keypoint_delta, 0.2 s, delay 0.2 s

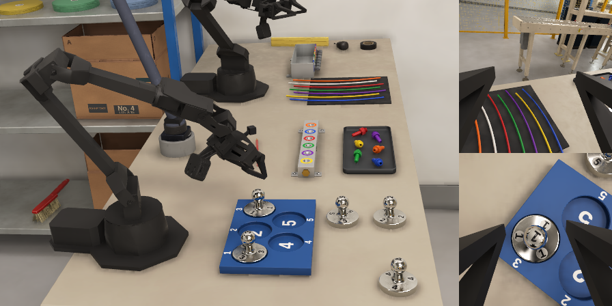R 3 662 1312, 46 85 25, 52 -2 -86, 50. L 178 520 2138, 80 14 -58, -57 -10 -82, 66. Camera 777, -3 42 91, 100 8 0

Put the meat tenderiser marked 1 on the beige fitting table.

R501504500499499501499500501 L500500500500500500500500500
